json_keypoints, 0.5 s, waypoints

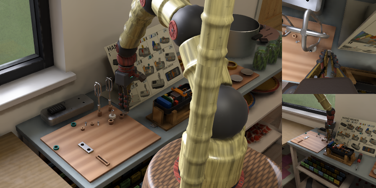R 640 -339 62, -1 0 -100, 18 -98 0, 9. Base. Camera -300 695 1038, 53 -64 -55, -75 -66 5
{"arm": {"points": [641.4, -338.6, 182.1, 637.5, -324.9, 62.1, 642.6, -353.2, 62.1]}, "base": [0.0, 0.0, 0.000]}

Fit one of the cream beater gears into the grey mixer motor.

{"arm": {"points": [640.5, -340.2, 196.9, 636.8, -327.5, 76.8, 641.7, -353.9, 76.9]}, "base": [0.1, -0.1, 0.000]}
